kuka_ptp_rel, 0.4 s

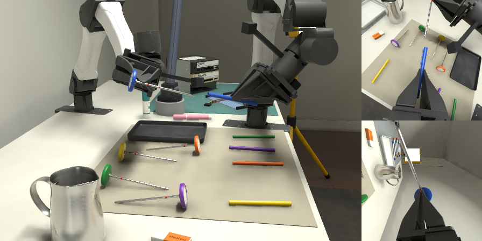R joints 55 34 102 -55 142 66, 489 120 207, 99 5 10, -11 27 96, 3. L joints -25 2 109 65 47 96, 393 293 171, 35 -59 -73, -87 -50 -1, 8. Camera 1194 431 367, -91 -30 -30, -31 95 -1

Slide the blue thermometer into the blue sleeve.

R: PTP_REL {A1 1.64, A2 1.02, A3 -1.74, A4 0.69, A5 2.30, A6 1.41}
R: GRIP(0.0)
L: GRIP(0.0)
